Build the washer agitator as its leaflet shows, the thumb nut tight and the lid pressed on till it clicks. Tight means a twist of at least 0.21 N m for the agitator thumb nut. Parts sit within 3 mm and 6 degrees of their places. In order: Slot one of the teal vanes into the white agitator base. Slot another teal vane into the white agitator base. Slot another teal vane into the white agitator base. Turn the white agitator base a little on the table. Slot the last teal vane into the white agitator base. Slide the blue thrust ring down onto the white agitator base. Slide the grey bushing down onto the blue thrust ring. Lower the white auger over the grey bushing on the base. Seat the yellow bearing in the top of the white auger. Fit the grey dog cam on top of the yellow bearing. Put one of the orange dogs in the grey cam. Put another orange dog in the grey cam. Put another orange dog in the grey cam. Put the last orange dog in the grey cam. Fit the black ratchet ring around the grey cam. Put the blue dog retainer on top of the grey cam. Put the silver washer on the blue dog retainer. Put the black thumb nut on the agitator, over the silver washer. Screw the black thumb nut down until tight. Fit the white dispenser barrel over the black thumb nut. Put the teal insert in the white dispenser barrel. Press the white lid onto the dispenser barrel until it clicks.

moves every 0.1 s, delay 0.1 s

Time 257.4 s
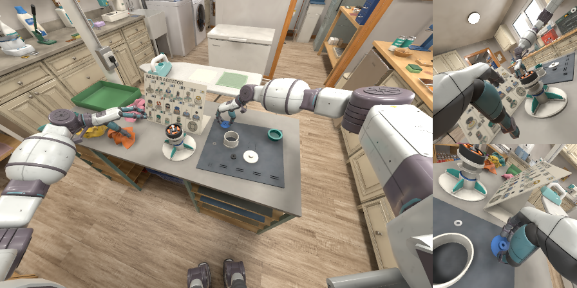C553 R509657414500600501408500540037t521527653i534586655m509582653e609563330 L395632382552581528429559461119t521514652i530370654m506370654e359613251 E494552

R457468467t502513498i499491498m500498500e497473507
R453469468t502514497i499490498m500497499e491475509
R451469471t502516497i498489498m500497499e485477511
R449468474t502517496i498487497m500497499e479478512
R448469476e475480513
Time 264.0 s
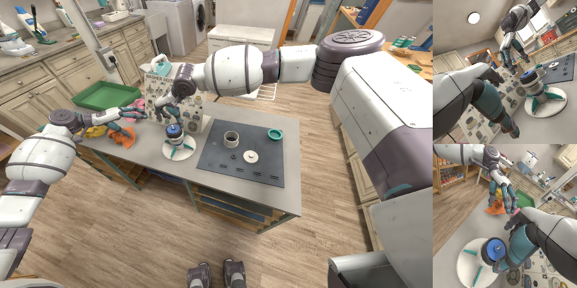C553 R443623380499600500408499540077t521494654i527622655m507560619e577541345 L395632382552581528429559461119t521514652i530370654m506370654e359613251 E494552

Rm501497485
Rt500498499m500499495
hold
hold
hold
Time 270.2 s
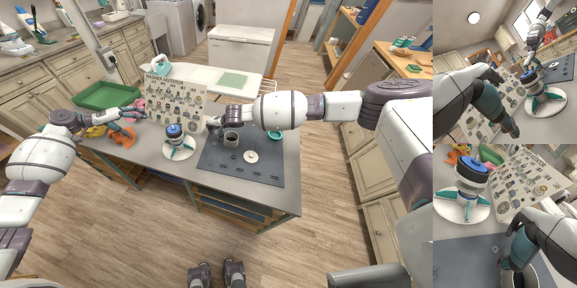C553 R497659386500600500441500580018t524531633i525584635m509554593e614561328 L395632382552581528429559461119t521514652i530370654m506370654e359613251 E494552

hold
hold
R500505500
R500512499
R501521499
R501527500
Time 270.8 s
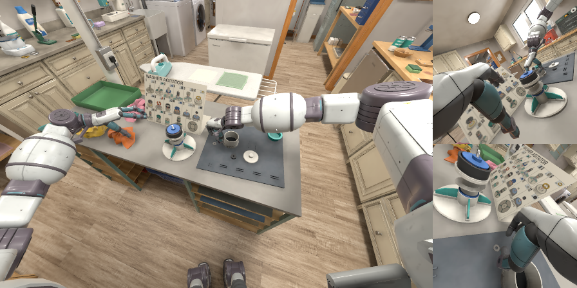C553 R497664385500600500441500580018t524531633i526585635m508554593e613564328 L395633382552581528429559461119t521514652i530370654m506370654e359613251 E494552

R501528500e494515499
R500525500e494513500
R499516500e496510499
R500512499e498508499
R500504501e500503500
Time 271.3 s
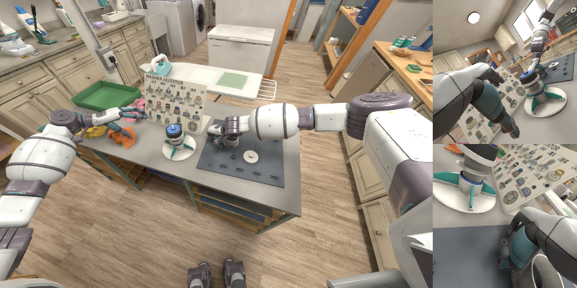C553 R497675386500600500441500580018t524531633i526585635m508554593e611570328 L395633382552581528429559461119t521514652i530370654m506370654e359613251 E494552

Re500501500
R500501499500501500500
Rt500501501i500499501
R500501500500500500500t500504500i500495500
Rt500505500
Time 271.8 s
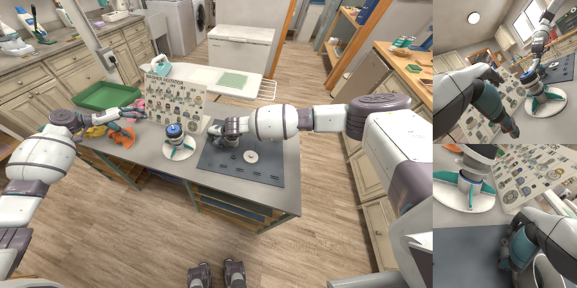C553 R497675386500600500441500581016t524532633i526583635m508554593e611570328 L395633382552581528429559461119t521514652i530370654m506370654e359613251 E494552

Ri501495500
Ri501496500
Rt500501500i501496501
Rt500502500i500496501
Rt500503500i500496501
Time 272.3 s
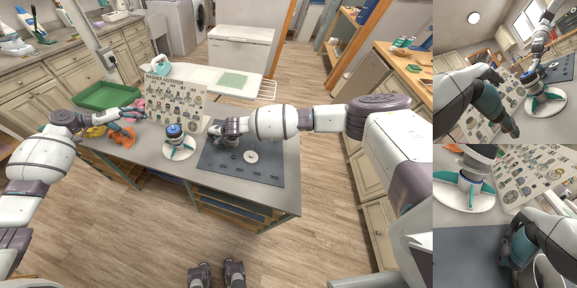C553 R497675386500600500441500581008t524537633i527576635m508554593e611570327 L395633382552581528429559461119t521514652i530370654m506370654e359613251 E494552

Rt500503500i500495500
Rt500504500i501495500
Rt500501500i500498500
Rt500501499i500499499m500500499
Rt500503498i500497498m501499496
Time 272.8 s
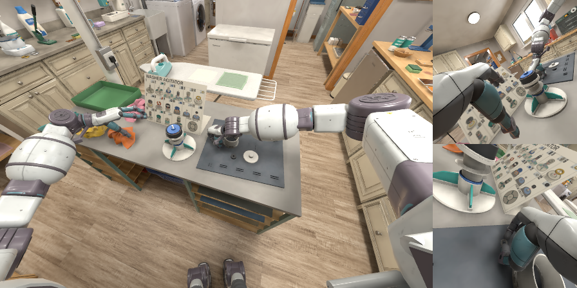C553 R497675386500600500441500581005t524539634i527573635m508554593e611570328 L395633382552581528429559461119t521514652i530370654m506370654e359613251 E494552

hold
Rt501504498i501496499m500500496
Rm500500496
Rm500500496
Rm500500496
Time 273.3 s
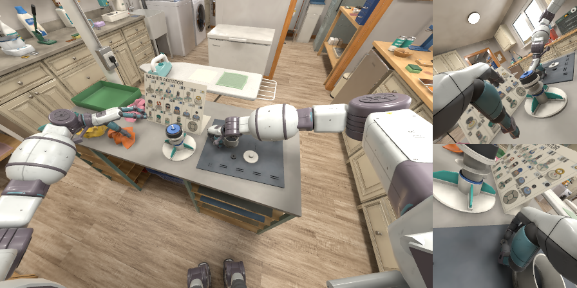C553 R497675386500600500441500581004t525538633i527573635m509554586e611570328 L395632382552581528429559461119t521514652i530370654m506370654e359613251 E494552

R500499500
R500496500m500500497
R500493500
R500490500m500501498
R499487500t500503499i500497499
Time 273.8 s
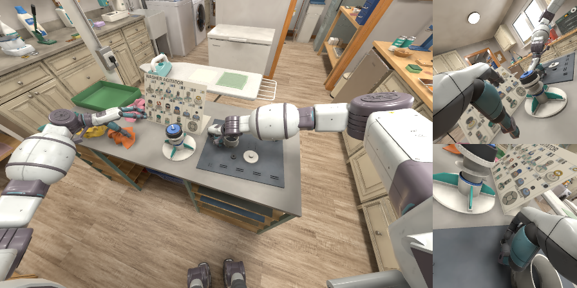C553 R497673385500600500441500581004t525539633i527573636m509554582e612569327 L395632382552581528429559461119t521514652i530370654m506370654e359613251 E494552

R497483500i500498499m500501501
R491478499m500500502e497486505
R483473498m500500503e492484508
R473466498e486484512
R465462497e480484515
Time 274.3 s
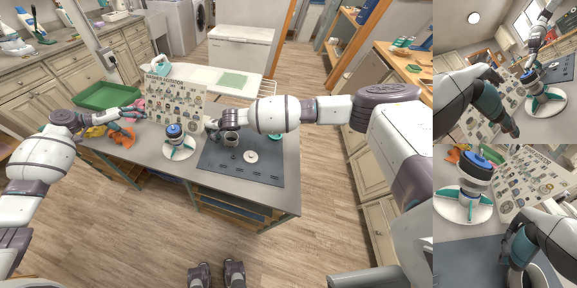C553 R490660385500600500441500581005t524539633i527573636m509555584e609563330 L395632382552581528429559461119t521514652i530370654m506370654e359613251 E494552

R459460496e474483516
R455458496e470481517
R454459495e467482517
R453463493e465484516
R452461494e463483515
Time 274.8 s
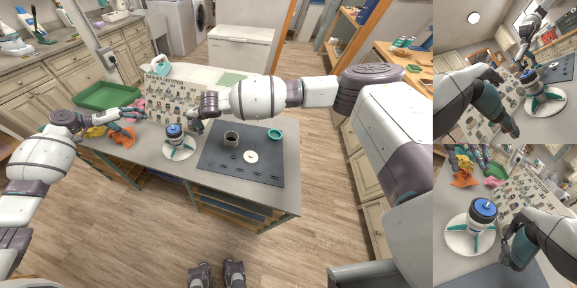C553 R467639382500600500441500581005t524539633i527573636m509555585e593554339 L395633382552581528429559461119t521514652i530370654m506370654e359613251 E494552

R452462495e461482514
R457472495e463487512
R462480497e467491509
R473493497
R484503498
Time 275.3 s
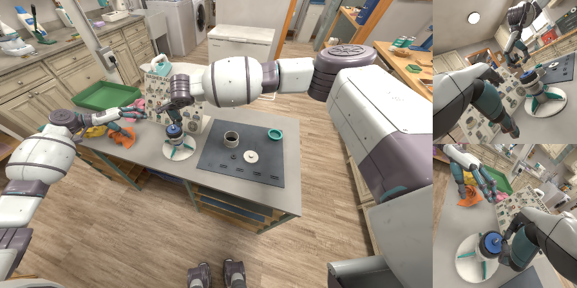C553 R446626380501600500441500581005t524539633i527573636m509555585e576548345 L395632382552581528429559461119t521514652i530370654m506370654e359613251 E494552

R493508499
R499507501
R501504501
hold
hold
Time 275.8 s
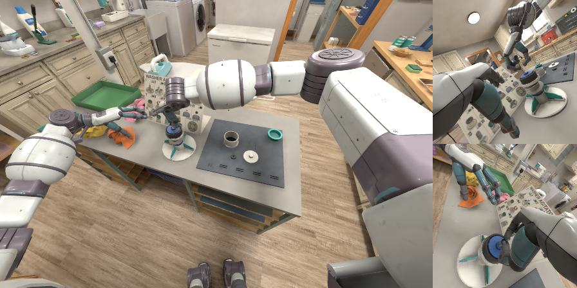C553 R444628380500600500441500581005t524539633i527573636m509555585e574550345 L395632382552581528429559461119t521514652i530370654m506370654e359613251 E494552

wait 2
R499504501502500503500
R499507502504500506500
R500509502503500505500
R500507501502500503500
R499508500
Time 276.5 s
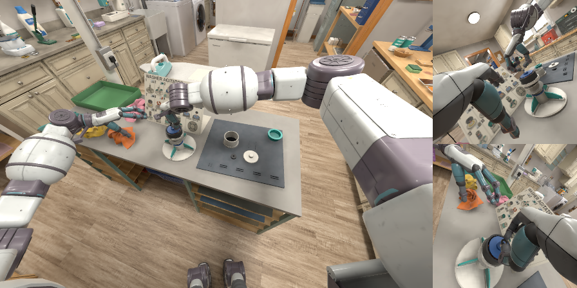C553 R444631381494600504441494581005t524539633i527573636m509555585e576555344 L395632382552581528429559461119t521514652i530370654m506370654e359613251 E494552

R499509499e499503500
R499508500
R500507500
hold
hold
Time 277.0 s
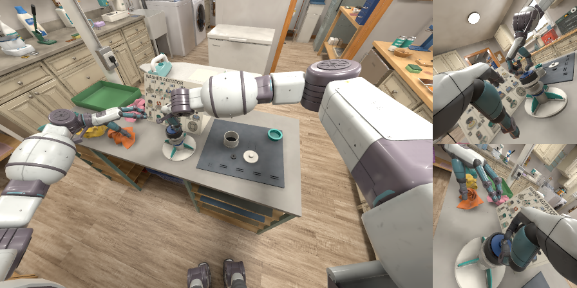C553 R444635381494600504441493581005t524539633i527573636m509555585e576556344 L395632382552581528429559461119t521514652i530370654m506370654e359613251 E494552

hold
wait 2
Rt500501500i500498499
Rt500499500i500499500
Ri500501500
Rt500499500
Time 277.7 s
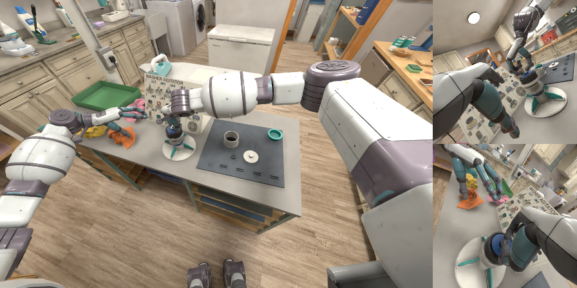C553 R444635381494600504441493581005t524539633i527573636m509555585e576556344 L395632382552581528429559461119t521514652i530370654m506370654e359613251 E494552

Rt500498500i500502500
Ri500502500
Rt500493502i499506500
Rt500492502i499507500m500500504
Rt500493501m500499506
Rt500500499m500500506
Rt500504499m500500504
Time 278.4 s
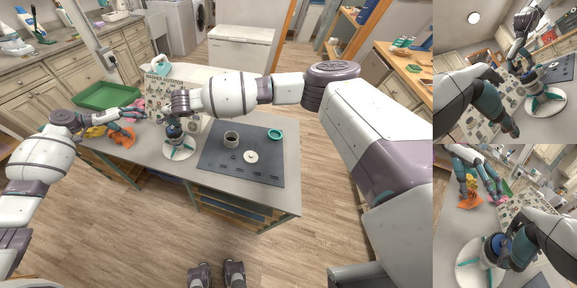C553 R444635381494600504441493581017t524530634i526581636m509554589e576556344 L395632381552581528429559461119t521514652i530370654m506370654e359613251 E494552

Ri500500499m500500503
hold
hold
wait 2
R500497500
R500493500
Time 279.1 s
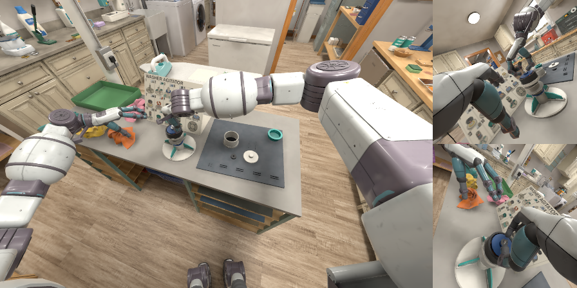C553 R444635381494600504441493581013t524534633i526582635m509554593e576556344 L395632381552581528429559461119t521514652i530370654m506370654e359613250 E494552

R500485500
R500477500
R500475500e501483501
R500481500
R500490500
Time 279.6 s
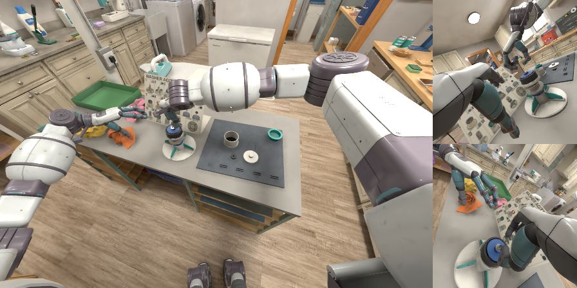C553 R444625381494600505441493581013t524534633i526582635m509554593e577550344 L395632382552581529429559461119t521514652i530370654m506370654e359613251 E494552

hold
R500499501
hold
hold
R500500499t500499501i500502503m500500501
Rt501492510i500511513m499502514
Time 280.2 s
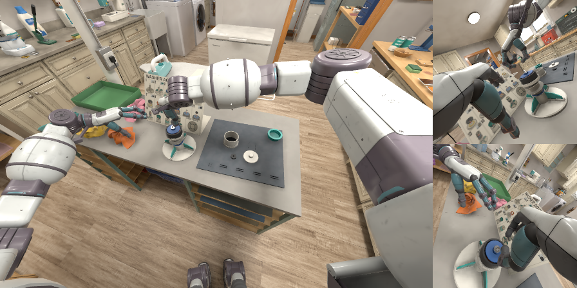C553 R444624381494600504441493581013t524534633i526582635m509554593e577550344 L395633382552581528429559461119t521514652i530370654m506370654e359613251 E494552

Rt501477519i500529520m498515539
Rt501465518i505540515m499551556
Rt498464509i507530506m501565546
Rt498475501i507514500m502554521
Rt497488498i504507498m502532503
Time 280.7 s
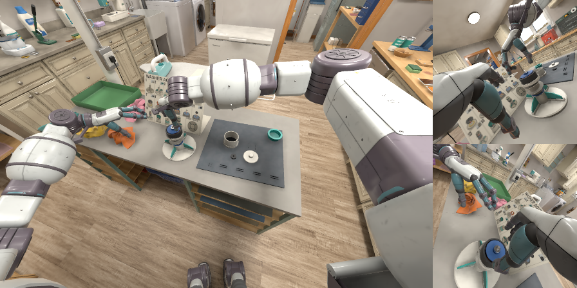C553 R444624381494600504441493581101t524495654i531625655m508608655e577550344 L395633382552581528429559461119t521514652i530370654m506370654e359613251 E494552

Rt498494498m501515499
Rt499497499
hold
hold
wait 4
R503501499t500501500i500501500m500499500
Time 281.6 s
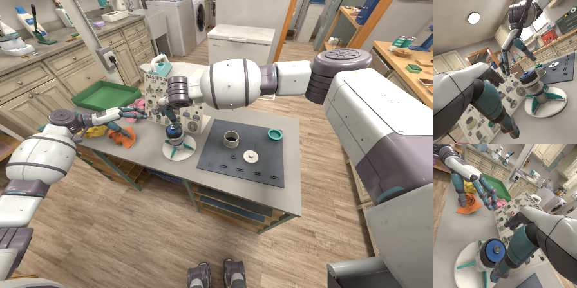C553 R444624381494600504441493581119t521486652i533628654m509630654e577550344 L395633382552581528429559461119t521514652i530370654m506370654e359613251 E494552

R507502498500499500500t500503501i500499500m500497500
R514504497
R520505495499498500500t500505501i500498500
R525506493499497499500i500497500m500496500e523498494
R528506493500497499500t500505501m500498500e526496493
